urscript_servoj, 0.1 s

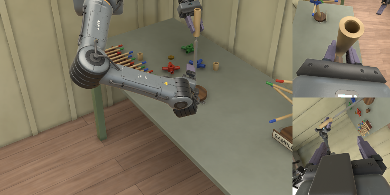R joints -35 72 7 105 -47 57 126, 309 -307 332, 11 98 -18, -33 -14 -93, 94. L joints 76 58 -102 131 -22 -14 -106, 393 42 358, 28 -74 -62, -94 -35 0, 32. Torso joints 539. Base. Camera 167 -1527 1156, 0 80 -59, 100 -2 -3
servoj([-0.6075, 1.2615, 0.1176, 1.8322, -0.8176, 0.9910, 2.1916]) # right
rq_move(0) # right
servoj([1.3178, 1.0166, -1.7781, 2.2830, -0.3865, -0.2459, -1.8573]) # left
rq_move(168) # left
set_torso([0.539])
set_base([0.000, 0.000, 0.0000])

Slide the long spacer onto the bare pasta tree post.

servoj([1.2763, 1.0132, -1.7903, 2.2565, -0.3415, -0.2448, -1.9135]) # left
rq_move(255) # left
